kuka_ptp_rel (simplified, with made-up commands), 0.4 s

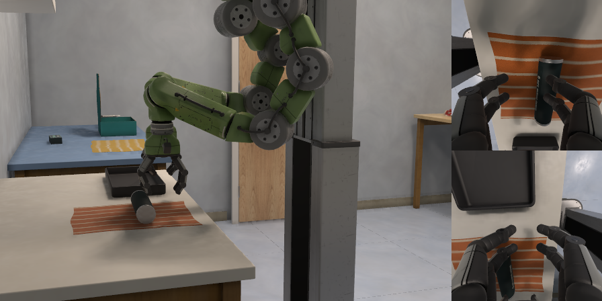R joints -3 -55 67 93 131 132 -45, 318 -188 91, 1 -1 -100, -100 1 -1, 33, tips 18 -25 146, 18 25 147, -18 25 147, -18 -25 146. L joints -33 -26 46 92 123 145 -25, 345 25 81, 1 -1 -100, 100 -1 1, 62, tips 18 39 146, 18 -39 146, -18 -39 146, -18 39 146. Torso joints 764. Base. Camera 545 1453 407, -25 -96 -15, -97 25 0

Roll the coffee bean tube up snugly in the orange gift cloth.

R: PTP_REL {A1 -19.40, A2 3.48, A3 -10.96, A4 3.86, A5 3.89, A6 -6.03, A7 23.29}
R: GRIP(33.0)
L: PTP_REL {A1 0.59, A2 -8.31, A3 -6.14, A4 10.87, A5 5.41, A6 -7.18, A7 4.80}
L: GRIP(62.0)
